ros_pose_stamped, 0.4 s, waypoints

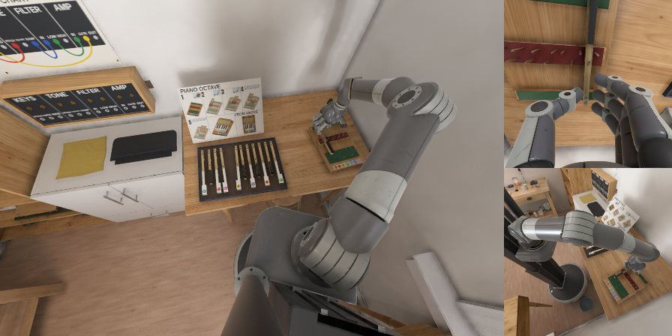R 737 -40 83, 3 13 -99, -52 85 9, 16, tips 0 -20 175, 30 18 178, 0 18 178, -30 18 178. Base. Camera 1 172 919, 42 11 -90, 25 -97 0
pose: {position: {x: 0.7374, y: -0.0399, z: 0.0833}, orientation: {x: -0.270, y: 0.961, z: 0.056, w: 0.034}}
gripper: {position: 0.0155}
thumb: {thumb_x: 0.0000, thumb_y: -0.0204, thumb_z: 0.1755}
index: {index_x: 0.0303, index_y: 0.0182, index_z: 0.1777}
middle: {middle_x: 0.0000, middle_y: 0.0184, middle_z: 0.1780}
ring: {ring_x: -0.0303, ring_y: 0.0182, ring_z: 0.1782}
base: {forward: 0.0000, left: 0.0000, turn_left: 0.000}

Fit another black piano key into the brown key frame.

pose: {position: {x: 0.7056, y: 0.0093, z: 0.1058}, orientation: {x: -0.258, y: 0.964, z: 0.052, w: 0.029}}
gripper: {position: 0.0156}
thumb: {thumb_x: 0.0000, thumb_y: -0.0212, thumb_z: 0.1760}
index: {index_x: 0.0303, index_y: 0.0178, index_z: 0.1776}
middle: {middle_x: 0.0000, middle_y: 0.0185, middle_z: 0.1780}
ring: {ring_x: -0.0303, ring_y: 0.0184, ring_z: 0.1781}
base: {forward: -0.0002, left: 0.0000, turn_left: 0.000}
